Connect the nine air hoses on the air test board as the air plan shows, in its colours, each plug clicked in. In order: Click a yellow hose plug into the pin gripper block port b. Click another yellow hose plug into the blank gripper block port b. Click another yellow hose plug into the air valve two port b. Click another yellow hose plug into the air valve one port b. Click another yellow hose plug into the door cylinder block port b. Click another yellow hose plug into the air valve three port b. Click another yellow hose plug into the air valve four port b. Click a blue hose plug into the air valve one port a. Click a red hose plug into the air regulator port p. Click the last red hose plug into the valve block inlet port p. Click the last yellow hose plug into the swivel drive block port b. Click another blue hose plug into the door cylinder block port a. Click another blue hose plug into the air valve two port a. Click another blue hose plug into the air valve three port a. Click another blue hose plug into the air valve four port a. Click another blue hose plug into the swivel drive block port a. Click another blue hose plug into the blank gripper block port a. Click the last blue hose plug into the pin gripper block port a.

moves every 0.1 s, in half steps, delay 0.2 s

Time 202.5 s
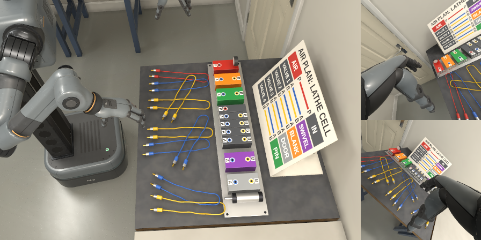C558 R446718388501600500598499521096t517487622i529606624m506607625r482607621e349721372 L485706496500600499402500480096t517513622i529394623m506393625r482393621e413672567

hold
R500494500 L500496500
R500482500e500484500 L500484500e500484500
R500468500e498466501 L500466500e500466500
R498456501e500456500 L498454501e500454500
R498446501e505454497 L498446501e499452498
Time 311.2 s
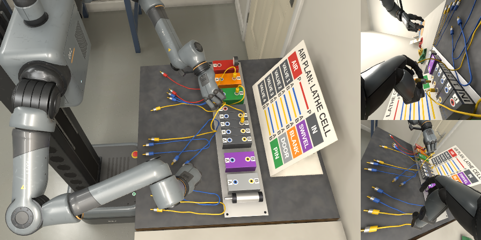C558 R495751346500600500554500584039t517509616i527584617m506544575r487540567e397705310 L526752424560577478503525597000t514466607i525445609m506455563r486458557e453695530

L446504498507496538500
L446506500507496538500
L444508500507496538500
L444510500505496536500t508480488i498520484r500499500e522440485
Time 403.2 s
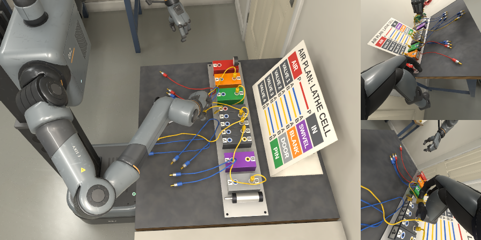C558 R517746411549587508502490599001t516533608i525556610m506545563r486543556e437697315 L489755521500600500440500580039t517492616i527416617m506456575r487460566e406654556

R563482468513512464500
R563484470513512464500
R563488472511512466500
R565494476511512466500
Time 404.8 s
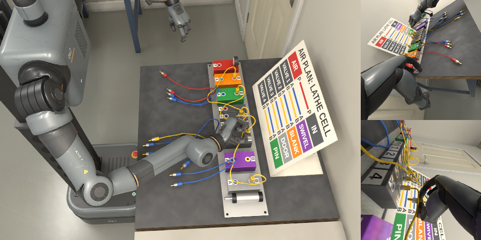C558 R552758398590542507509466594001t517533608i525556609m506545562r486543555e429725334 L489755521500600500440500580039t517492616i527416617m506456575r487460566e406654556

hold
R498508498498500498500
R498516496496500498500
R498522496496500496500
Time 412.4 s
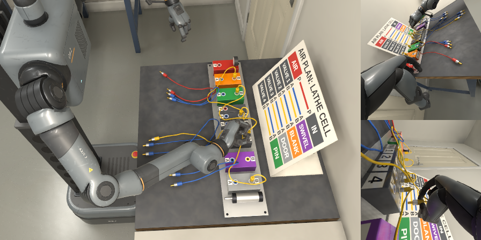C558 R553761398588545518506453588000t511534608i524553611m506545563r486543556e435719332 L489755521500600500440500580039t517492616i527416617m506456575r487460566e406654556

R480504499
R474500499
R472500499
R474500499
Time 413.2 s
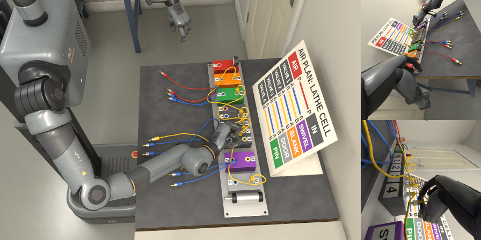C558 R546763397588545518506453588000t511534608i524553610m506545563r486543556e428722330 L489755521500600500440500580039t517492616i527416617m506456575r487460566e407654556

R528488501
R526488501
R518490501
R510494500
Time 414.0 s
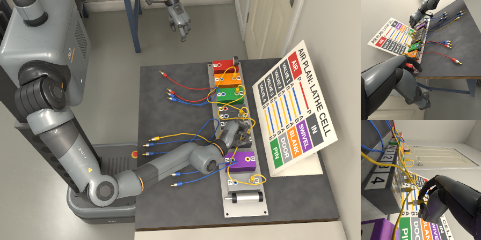C558 R552760398588545518506453588000t511534608i524553611m506545563r486543556e435719331 L489755521500600500440500580039t517492616i527416617m506456575r487460566e407654556

R498504504502500500500
R498510508504500502500
R500516506506500502500
R502518502506500502500
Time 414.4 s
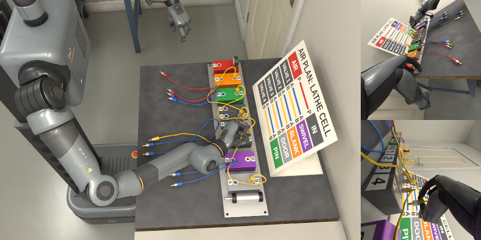C558 R552761399587545519506452587000t510534608i524553611m506545563r486543556e435720332 L489755521500600500440500580039t517492616i527416617m506456575r487460566e407654556

R500518500
R500514500
R498510500
R498510500t508514494i499487491
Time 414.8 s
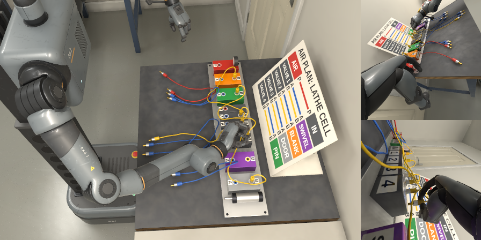C558 R552764399587545520507450586000t510534608i524553611m506545563r486543556e436721334 L489755521500600500440500580039t517492616i527416617m506456575r487460566e407654556

Rt508515493i499486490
Rt509517492i499484489
Rt509519490i499482487
Rt509521488i498480484
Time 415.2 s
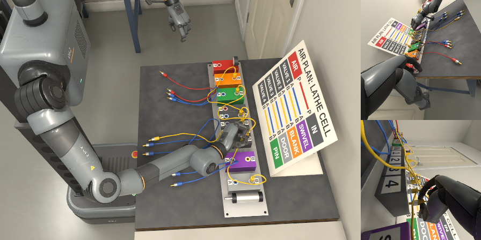C558 R552765399587545520506449586000t511534608i524553611m506545563r486543556e436721334 L489755521500600500440500580039t517492616i527416617m506456575r487460566e407654556

Rt510525485i498477481
R496510496i498477480
R494514492
R496520490t511525485i498476480
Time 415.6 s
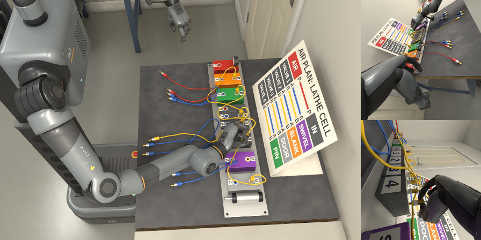C558 R552765399587545520506449586000t510535608i524554611m506545563r486543556e436721334 L489755521500600500440500580039t517492616i527416617m506456575r487460566e407654556

R498526490
R498528490
R498528490
R500528490
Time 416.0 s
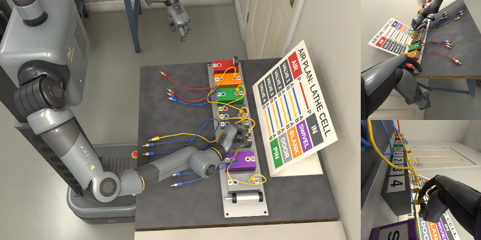C558 R552766398588544521505448586000t510536608i525554611m506545563r486543556e436721334 L489755521500600500440500580039t517492616i527416617m506456575r487460566e406654556

hold
hold
R498520492
R498516496t510516491i499483486m500499503r500499502
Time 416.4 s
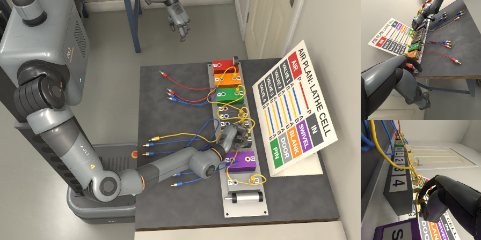C558 R552767398588544521505448585000t510537608i525554611m506545563r486543556e436721335 L489755521500600500440500580039t517492616i527416617m506456575r487460566e406654556

R498514496t507503497i500499494m500498507r500497506
R498512496t504492500i501510498m500500506r500499506
R498510498t506489501i501511498m500499508r500498507
Rt505488502i501510500m500500506r500500506
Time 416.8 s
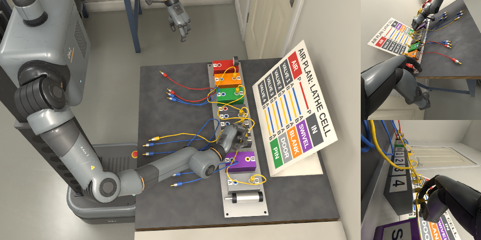C558 R551767398587545520506449586000t512535607i525558609m506544569r487541561e435722334 L489755521500600500440500580039t517492616i527416617m506456575r487460566e407654556

Rt504494500i501508500r500499504
R500502504t502499499i501507500
R500502506498498498500t500501499 L498500502
R500502506494496498500t500502499i500500501
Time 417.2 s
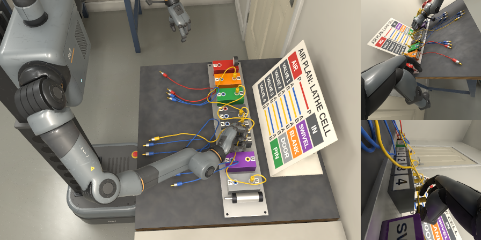C558 R551768397587545520507449586013t518525608i526567608m506543575r487540567e435722334 L489755521500600501440500580039t517492616i527416617m506456575r487460566e407654556

R502504504490494498500t500504499i500495500m500500498r500500498 L500502502
R502506504488492496500t500508497i499491498m500500497r500500497
R504508500484490497500t500509497i499491497m500500497r500500497
R504510494480488497500t499497501i500503502m500500502r500500502 L504502500
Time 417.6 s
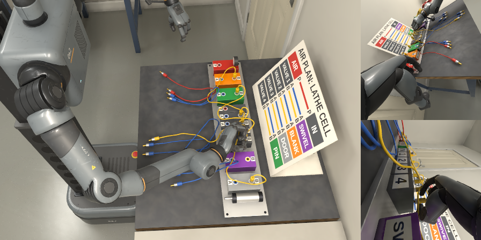C558 R551768398587544522502454589008t518529606i525563607m506544573r487540565e437719333 L489755521500600500440500580039t517492616i527416617m506456575r487460566e406654556

R506504494480488495500t500493503i501507504 L504500498
R506504494482488495500i501508504
R504504498484488495500t500497501i500506502
R504504500486490496500
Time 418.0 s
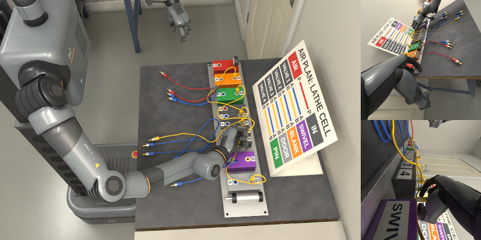C558 R552769397587544523492466594011t517527608i526565609m506543575r487540567e442714331 L489755521500600500440500580039t517492616i527416617m506456575r487460566e406654556

R502502502488494496500
R502502502492496498500
hold
Ri500501500
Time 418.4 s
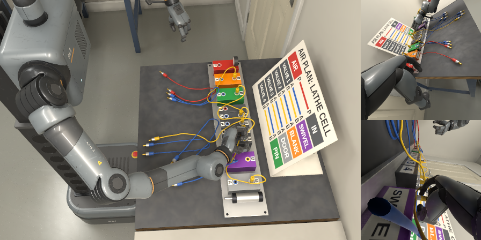C558 R553769397586544525486473595013t517526608i526568610m506544575r487540567e444711330 L489755521500600500440500580039t517492616i527416617m506456575r487460566e407654556

hold
Ri500499500
hold
R502500504498500498500t500504500i500496500
R502490510500500496500i499495500
R502484512t500504500i499495500
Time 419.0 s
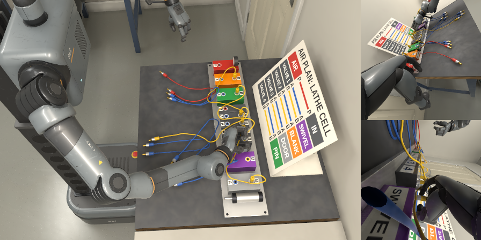C558 R553768397586544525486474596012t517527608i526566609m506544575r487540567e445711330 L489755521500600500440500580039t517492616i527416617m506456575r487460566e407654556

R502488510500500498500i500501500
R502494504
Rt500501500
Rt500502500
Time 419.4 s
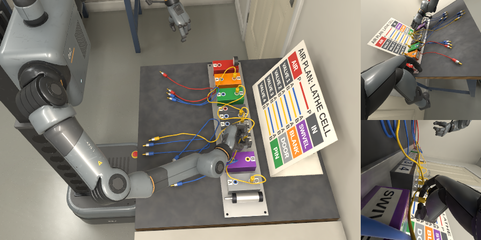C558 R553767398587543525485474596005t517531608i525561608m506544575r487540567e444711330 L489755521500600500440500580039t517492616i527416617m506456575r487460566e407654556

Rt500503500
R502498504500500500500t500504500
Rt500504500
Ri500503501
Rt500500499i500498500
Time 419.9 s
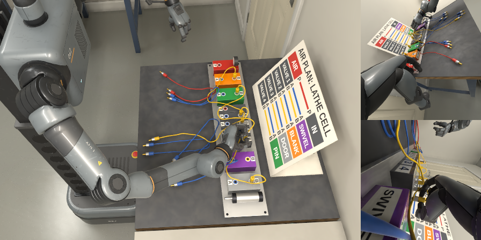C558 R553767398587542525485475596003t517534608i525562608m506544575r487540567e445711330 L489755521500600501440500580039t517492616i527416617m506456575r487460566e407654556

Rt501509495i499490496m500500497r500500498
Rt503517489i499483490r500500497
Rt504521487i499481488m500500497
Rt504521488m500500497r500500497
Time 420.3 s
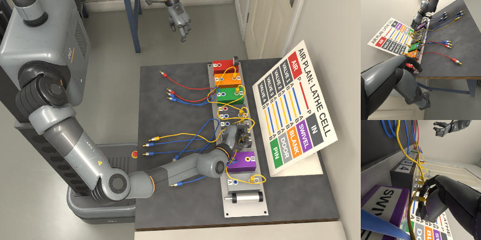C558 R553767398587542525485474595000t517536607i525559608m506544574r487540566e445711330 L489755521500600501440500580039t517492616i527416617m506456575r487460566e407654556

Rm500500497r500500497
Rm500500497r500500497
Rm500500497r500500497
hold
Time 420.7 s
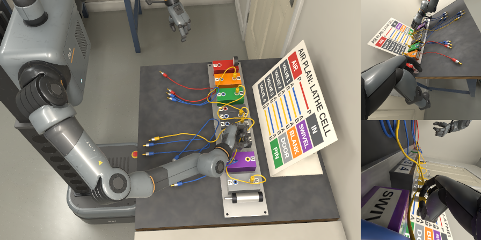C558 R553767399587542525485474595000t516537606i525559607m506544570r487540562e445711330 L489755521500600500440500580039t517492616i527416617m506456575r487460566e406654556

Ri499482489m500500497r500500497
hold
Rm500500497r500501498
R502502498
R504508498
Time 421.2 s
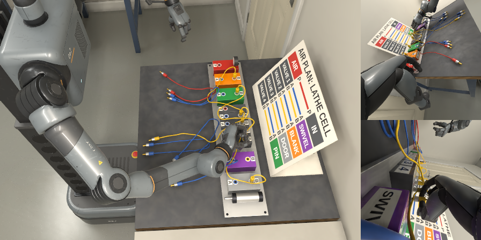C558 R553767399587542525485474595000t516537606i525559607m506544565r487540558e445711330 L489755521500600500440500580039t517492616i527416617m506456575r487460566e406654556

R504510498m500501499r500501499
hold
hold
R506516494
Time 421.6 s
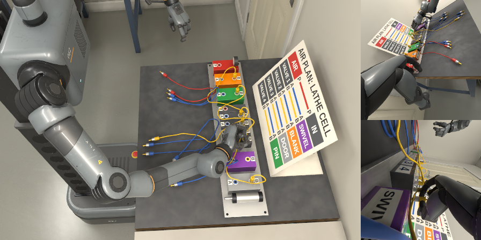C558 R553767399587542526485474595000t515538606i525559607m506544564r487542557e445711331 L489755521500600500440500580039t517492616i527416617m506456575r487460566e407654556

R506522490
R506522490
hold
hold
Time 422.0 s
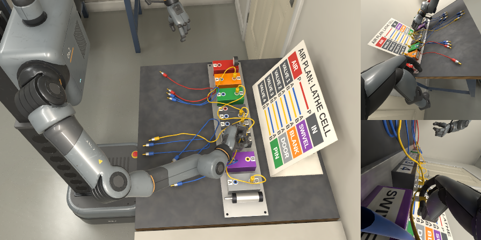C558 R553767398587542526484473595000t515538606i525559607m506545564r487542557e445712331 L488755521500600500440500580039t517492616i527416617m506456575r487460566e406654556

R506524490
R506526490
R506526490
hold
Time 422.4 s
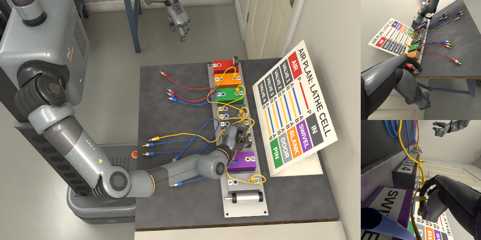C558 R553767398587542527484473595000t515539605i525560607m506545564r487542557e445712332 L488755521500600500440500580039t517492616i527416617m506456575r487460566e406654556

hold
R506528490
R506532490
hold
hold
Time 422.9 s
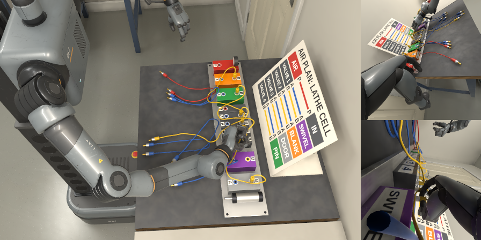C558 R553768398587541527484472595000t514539605i525560607m506545564r487542557e446712332 L488754521501600500440500580039t517492616i527416617m506456575r487460566e407654556

hold
R508534488
R510536488
hold
hold
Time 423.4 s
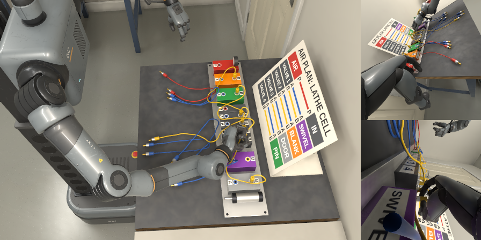C558 R553768398587541527484472595000t513539605i525560607m506545564r487542557e446712333 L488754521501600500440500580039t517492616i527416617m506456575r487460566e407654556

hold
R510536488
R510540488
R510536490
hold
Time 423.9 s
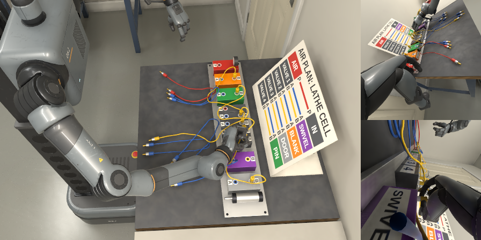C558 R553769398587542527484472595000t513540605i525560607m506545564r487542557e446712333 L488754521501600500440500580039t517492616i527416617m506456575r487460566e407654556

hold
R506522492
R504512492
R502506492
R500502494
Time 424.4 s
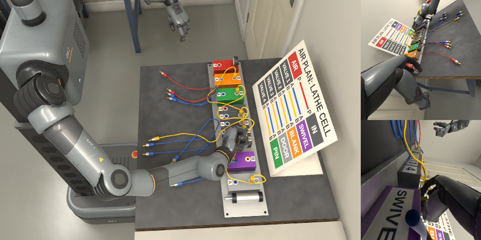C558 R553769398587542526484473595000t513539605i525560607m506545564r487542557e446712332 L488755521500600500440500580039t517492616i527416617m506456575r487460566e407654556

R500502494
hold
Ri498480488r500501500
hold
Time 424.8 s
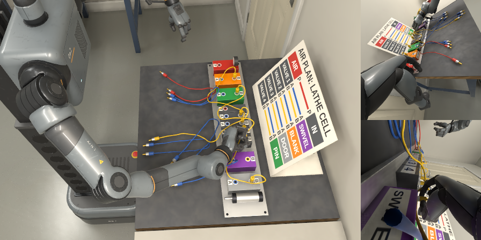C558 R553769398587542526485474595000t515539605i525560608m506545564r486543557e445712331 L489755521500600500440500580039t517492616i527416617m506456575r487460566e406654556

Rt506518490
Rt504509498i499488496m500500502r500499502
Rt502491506i500507506m500499507r500499505
Rt500473509i502522508m500499507r500497507
Rt502471508i502525508m500500506r500498508
Rt502478504i502525504m500500506r500499505
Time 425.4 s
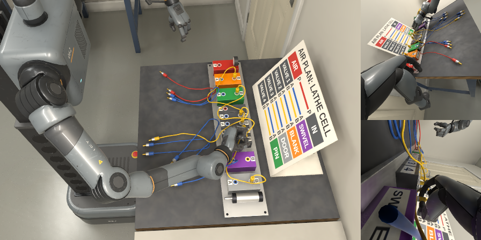C558 R553769397587542525485474595007t516531611i526566613m506544569r487541561e444712331 L489755521500600500440500580039t517492616i527416617m506456575r487460566e407654556

Rt502490501i502521502r500500503
R501500514i502518500 L498502506
R503500516500500500500i501516500
Rt501496500
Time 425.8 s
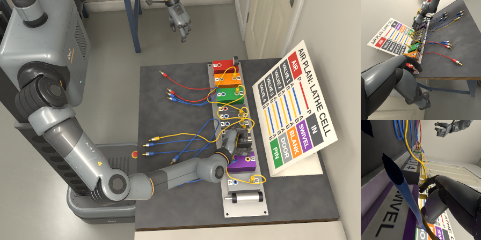C558 R553769395587542525485474596035t516511615i527581617m506544575r487540567e444712330 L489754520500600501440500580039t517492616i527416617m506456575r487460566e407654556

R501500514i501516499
R499496516i502517499
R499488516t502496501
R495474514500500504500i502517499
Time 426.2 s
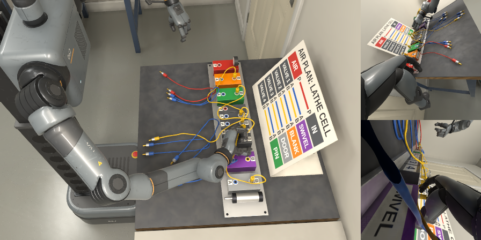C558 R552769395587543525485475596037t516509615i527582617m506544575r487540567e444711330 L489754521500600501440500580039t517492616i527416617m506456575r487460566e407654556

R490458512498500510500t501499500i502517499
R480444511495500518500t499501500 L500502502
R470436505493500528500t499502500i501511500 L502502500
R458438497491500532500i500502501
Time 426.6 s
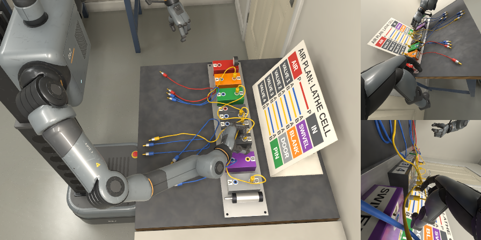C558 R550762397583550525486476596046t518507616i528594616m506544575r487540567e444705324 L489755521500600501440500580039t517492616i527416617m506456575r487460566e406654556

R448446490491500534500i499489501
R442456488491500534500i499487501 L500498496
R444464490491500530500i499489500
R454474493493500526500 L502500500
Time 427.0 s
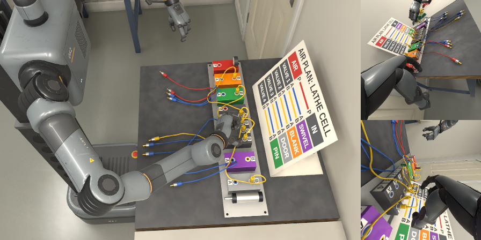C558 R539751396569570521491479597042t517508616i528589617m506544575r487540567e446682315 L489755521500600500440500580039t517492616i527416617m506456575r487460566e406655556

R464482495495500520500
R480492499496500512500 L500500502
hold
R500500502500498502500 L498500502
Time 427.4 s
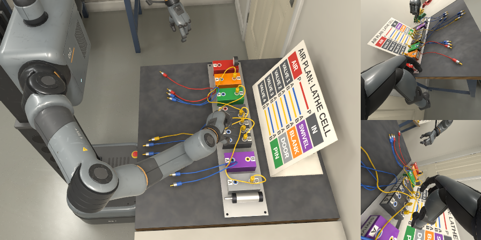C558 R530747395558579517495483598039t517509616i527584617m506544575r487540567e447669314 L489755521500600500440500580039t517492616i527416617m506456575r487460566e407655556

hold
hold
R490496488500504504500 L497502480498498502500
R481492475500510510500 L497504458498498504500
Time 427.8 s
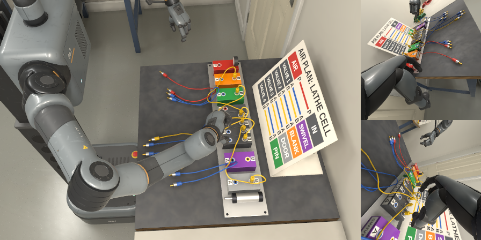C558 R530747395557580517494483598039t517509616i527584617m506544575r487540567e447668314 L489755521500600500440500580039t517492616i527416617m506456575r487460566e407654556

R473488459501514516500 L498508436496496506500
R468484449501516520500 L497510420494496508500
R462484443499520524500 L495510408494494508500
R458488439499522526500 L497510402494494508500
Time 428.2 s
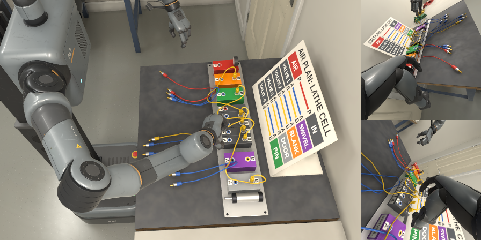C558 R525745386550586513506482598039t517509616i527584617m506544575r487540567e442660312 L488757508495600498438499579039t517492616i527416617m506456575r487460566e409659557

R458490437499522526500 L497512400492494508500
R458494435499522528500 L495512400492494510500
R456498435501522528500 L495512400492494510500
R456502435501522528500e464478493 L497512400492494508500
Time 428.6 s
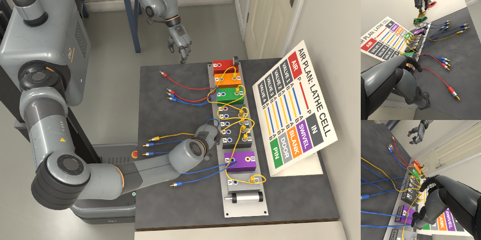C558 R515742373534594505525486596039t517509616i527584617m506544575r487540567e435648310 L487759487488599493435498576039t517492616i527416617m506456575r487460566e415669556

R456508435499522528500e462492489 L497512400492492508500
R458516433499522528500e464500489 L495510400492492510500
R460524435499522528500e470504491 L495510402494494510500e543566471
R460532441499522526500e480510493 L497510400494494510500
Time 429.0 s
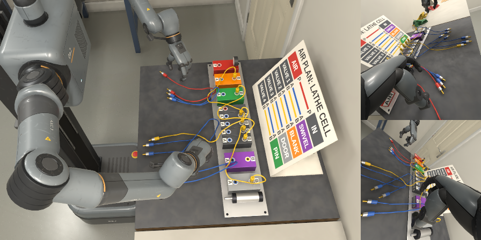C558 R505744359515599502543492590039t517509616i527584617m506544575r487540567e426646308 L486761465481597487431496573039t517492616i527416617m506456575r487460566e423684553

R466538451499516520500e486512492 L499510400492494508500
R475540461498508512500e494516494 L497510400492494508500
R481534473e494518494 L495510402492494508500
R489526484 L495510402492494510500
